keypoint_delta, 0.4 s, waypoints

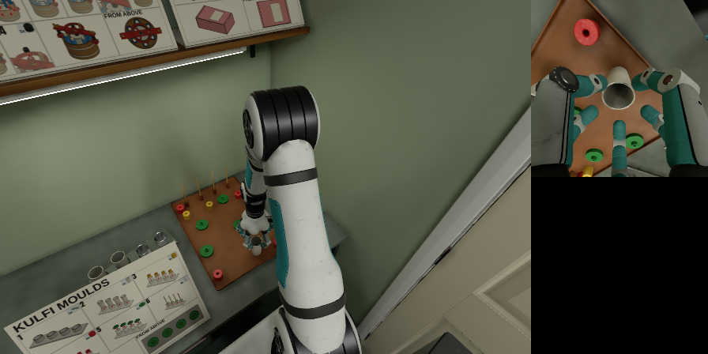R -34 808 527, 0 100 0, -91 0 -41, 56, tips 0 -36 146, 34 -11 146, 21 29 146, -21 29 147, -34 -11 146. Base. Camera 912, 0 69 73, 100 0 0

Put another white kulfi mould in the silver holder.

R499530502504499502496500498t500501500i499500500m500500500r500500500l500500500 B500500500
